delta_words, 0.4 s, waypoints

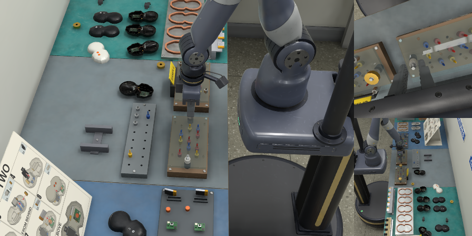R 44 1022 965, -1 100 0, -7 0 -100, 23. Base. Camera 1902, 0 74 67, 100 0 0

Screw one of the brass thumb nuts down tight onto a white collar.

R left 10 up 26 away 30 ccw 10 open 12 B500500500
